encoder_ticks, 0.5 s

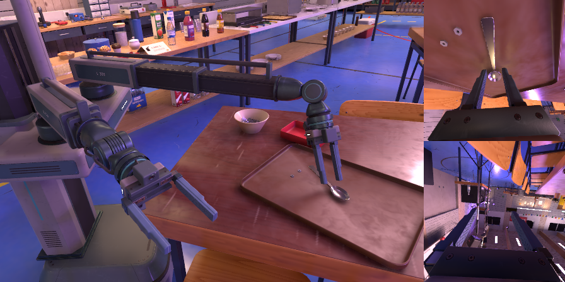R joints 49 3 11 0 -10 0, 476 -661 943, 64 -74 -18, 76 66 0, 80. L joints -28 225 229 24 -70 -53, 834 -354 781, 13 -50 -86, 97 23 1, 35. Torso joints 497. Camera 526 -982 1276, -1 87 -49, 100 -2 -6
2607,3,11,2051,1932,2045,80,1727,225,229,2318,1255,1449,35,497

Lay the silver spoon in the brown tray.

2607,3,11,2050,1932,2046,80,1768,204,207,2535,1347,1330,44,497
